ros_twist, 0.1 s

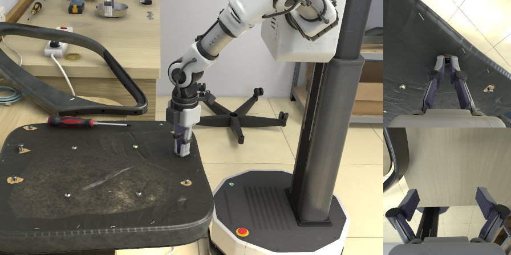R 679 -248 239, 0 0 -100, 0 -100 0, 96. L 438 465 92, 0 0 -100, -63 78 0, 9. Camera 516 1561 767, -8 -87 -49, -100 6 5

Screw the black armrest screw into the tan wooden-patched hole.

right_twist: {linear: {x: 0.000, y: 0.000, z: 0.000}, angular: {x: 0.00, y: 0.00, z: 0.00}}
right_gripper: {position: 0.096}
left_twist: {linear: {x: -0.003, y: 0.006, z: -0.001}, angular: {x: 0.01, y: -0.01, z: -2.18}}
left_gripper: {position: 0.008}
